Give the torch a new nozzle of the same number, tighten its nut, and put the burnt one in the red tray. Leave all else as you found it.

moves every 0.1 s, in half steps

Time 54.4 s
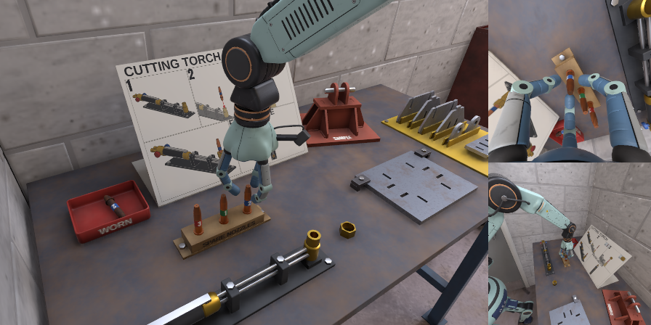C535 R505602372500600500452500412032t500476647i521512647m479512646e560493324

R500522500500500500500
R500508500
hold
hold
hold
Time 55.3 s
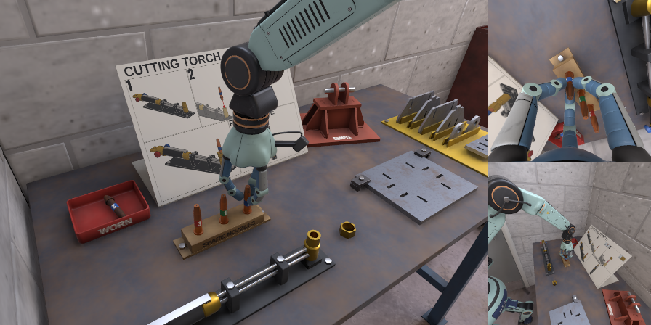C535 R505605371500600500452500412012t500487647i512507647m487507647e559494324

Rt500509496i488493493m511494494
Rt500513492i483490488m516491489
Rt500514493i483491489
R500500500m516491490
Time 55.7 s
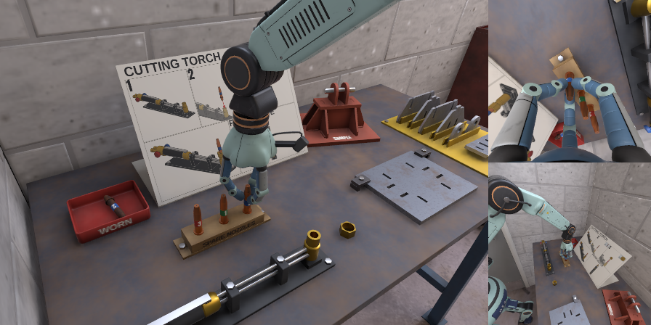C535 R505605371500600500452500412008t500488646i511506646m489507646e559494324

hold
R500498500
R500484500
R500466500
R500442500
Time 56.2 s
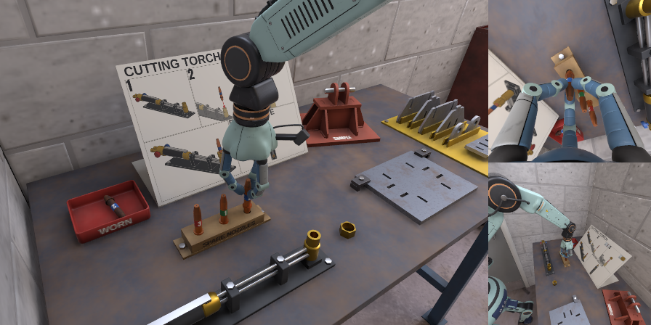C535 R505600371500600500452500412008t500488646i511506646m489507646e560492323

R502422497
R519418482500494500500
R537428466500486500500
R557454448498482499500
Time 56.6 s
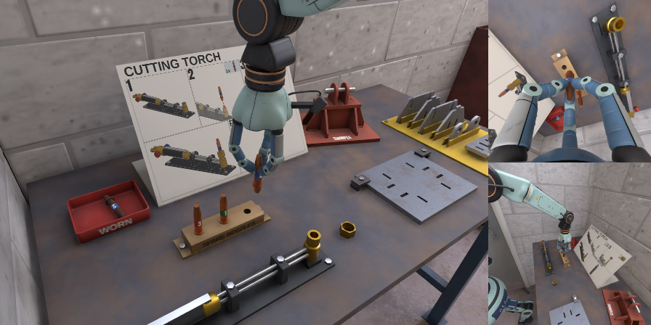C535 R510584366500600501459500409008t500488646i511506646m489507646e568484316

R571482436498478499500
R577496431500476500500
R577500431498476499500
R568512439498478499500
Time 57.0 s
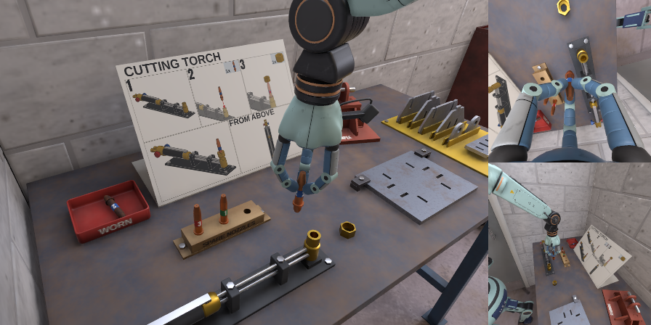C535 R527583351499600500475500403008t500488646i511506646m489507646e582475304

R552524454498482499500
R528524474
R510520490
R501512498
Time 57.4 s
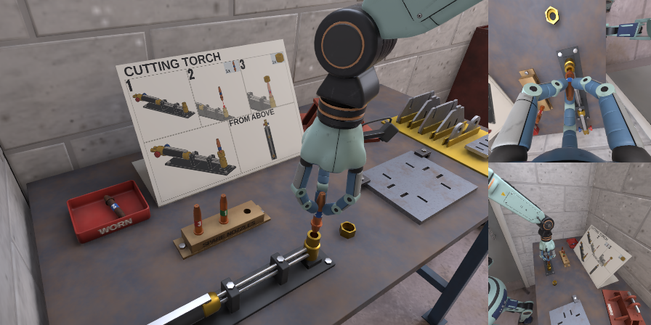C535 R532588346500600500481500402008t500488646i511506646m489507646e586473301

hold
hold
R500502500
R500508503
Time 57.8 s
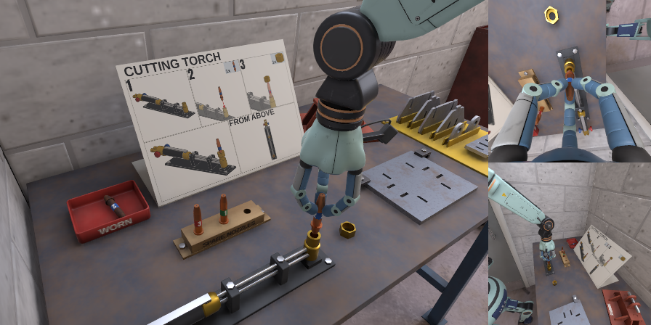C535 R532589346500600500481500402008t500488646i511506646m489507646e585473302

R500512503m516490490
R500514500
R501510498
hold
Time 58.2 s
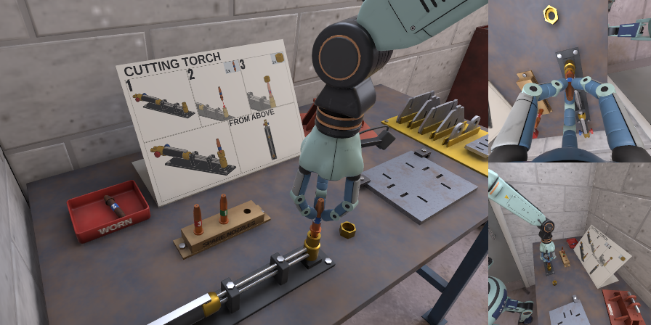C535 R533591346500600500481500402008t500488646i511506646m489506646e584474303

hold
hold
R499508502
R499516502
R500516500
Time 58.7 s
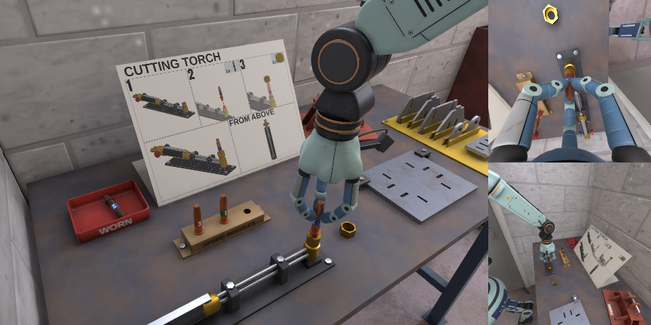C535 R532593346500600500481500402008t500488646i511506646m489506646e583474304

R500512500
hold
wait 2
Rt500507497i491496496m508495496
Rt500501500i499500500m501500500
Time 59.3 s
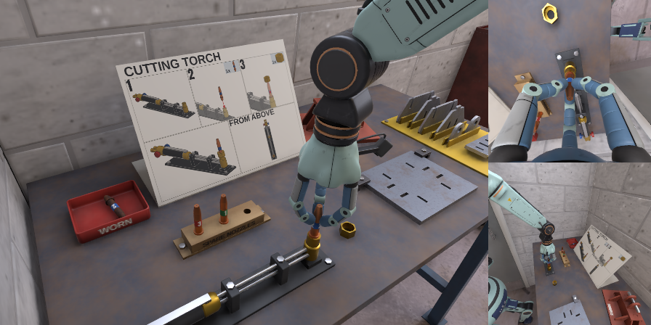C535 R532595346500600500481500402009t500488646i511506646m489507646e582475305

Rt500498500i502501500m498501500
Rt500496500i503502500m497502500
Rt500489499i509505499m491505499
Rt500483500i515509500m485508500
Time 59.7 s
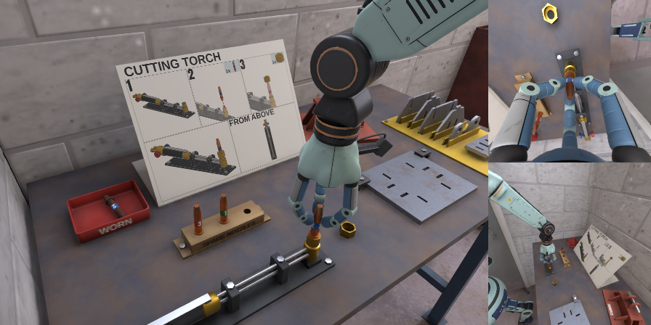C535 R532595346500600500481500402015t500485646i513507646m487508646e583475304

Rt500487500i512507500m488506500
Rm493504501
hold
hold
R500498500
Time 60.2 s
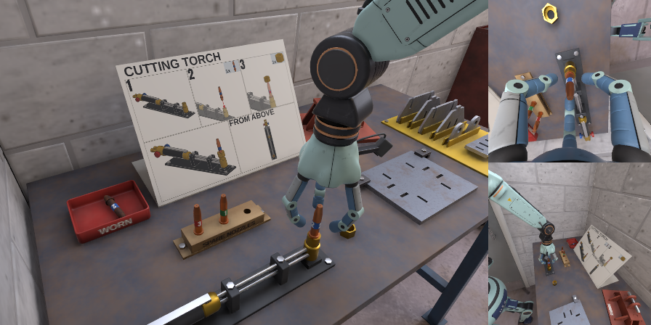C535 R532595346500600500481500402044t500470646i526515646m474515647e582475304

R500494500
R500478500500512500500
R500454500500536500500
R502442501500556500500
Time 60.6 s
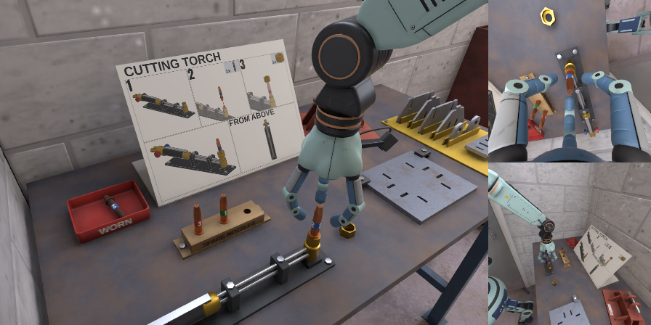C535 R532589346500600500469500405044t500470646i526515646m474515647e585473302

R506446505500568500500
R511462509500572500500
R517476514500578500500
R522490517498578499500
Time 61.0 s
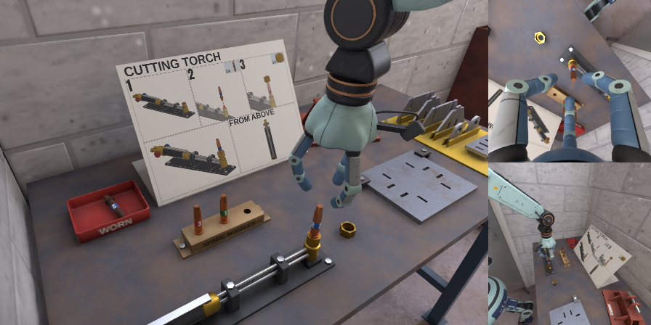C535 R535580348500600500424500435044t500470646i526515646m474515647e590472298

R522496520498580499500
R525500520500580500500
R525502520501578498500
R525500520501580498500
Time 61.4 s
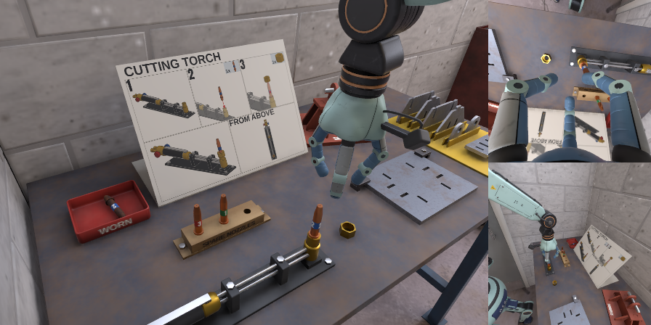C535 R540580352500600500400500491044t500470646i526515646m474515647e591471298

R525500520500578500500
R525500520500580500500
R525500520500580500500
R524500519500580500500
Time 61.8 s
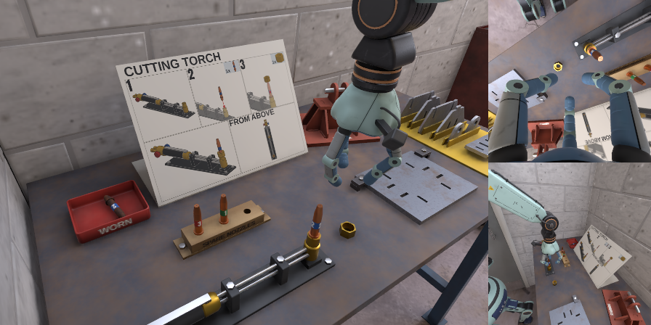C535 R546580357500600500413500549044t500470646i526515646m474515647e591471299

R524502519500580500500
R522504517500578500500
R522508517501578498500
R520514516501580498500
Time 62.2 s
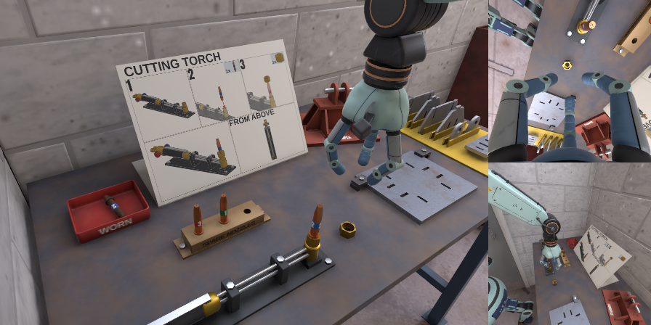C535 R550581360500600500451500587044t500470646i526515646m474515647e591472300

R517518514500580500500
R515524510500578500500
R512532507500578500500
R508544506500580500500
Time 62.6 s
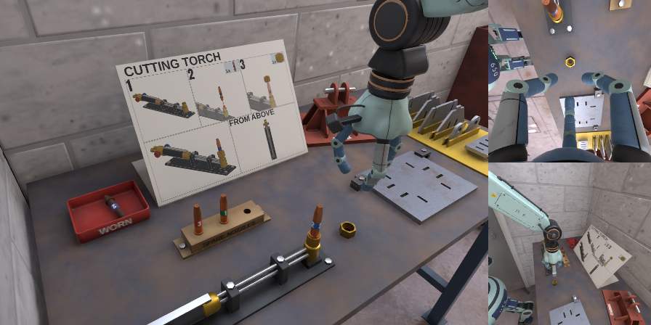C535 R554585363500600500509500600044t500470646i526515646m474515647e590473303

R505554504500580500500
R502560501501580498500
R500564500501580498500
R498562499502576501500
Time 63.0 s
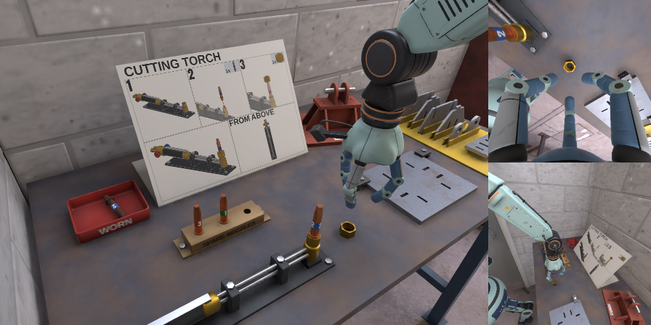C535 R555599364501600500570500571044t500470646i526515646m474515647e586476310

R500556500502570501500
R500542500500554500500
R500524500500528500500
R501512498502510501500
